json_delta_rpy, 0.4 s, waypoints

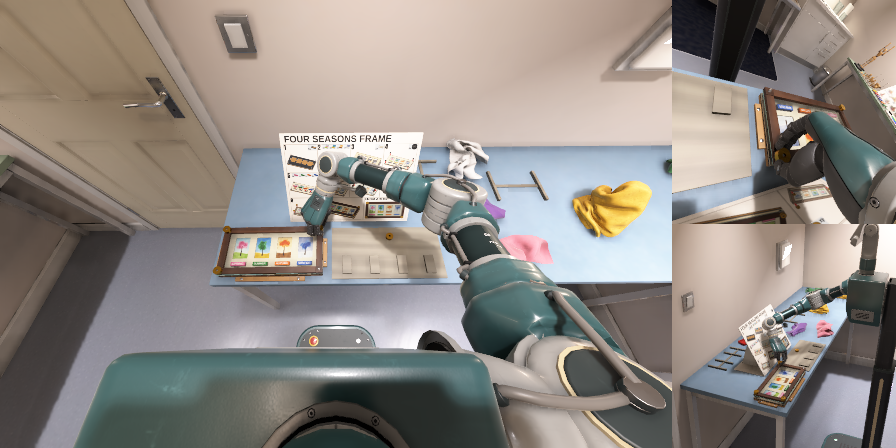R 458 48 832, 1 -1 -100, -83 55 -1, 15, tips 12 33 123, 23 60 124, 8 66 125, -9 40 62, -21 39 56. Base. Head 0 62. Camera 119 -3 1496, 47 0 -88, 0 -100 0

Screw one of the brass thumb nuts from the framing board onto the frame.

{"arm": {"position": {"x": -3.6, "y": 2.4, "z": 0.8}, "rotation": {"roll": 0.8, "pitch": 0.0, "yaw": -47.3}, "grip": 0.01, "thumb": {"thumb_x": 5.0, "thumb_y": 20.6, "thumb_z": -7.5}, "index": {"index_x": -0.9, "index_y": -5.9, "index_z": -2.0}, "middle": {"middle_x": -2.6, "middle_y": -14.6, "middle_z": -5.4}, "ring": {"ring_x": -0.8, "ring_y": 0.5, "ring_z": -4.2}, "little": {"little_x": -0.2, "little_y": 1.2, "little_z": -3.3}}, "base": {"forward": -0.6, "left": -0.2, "turn_left": 0.0}}
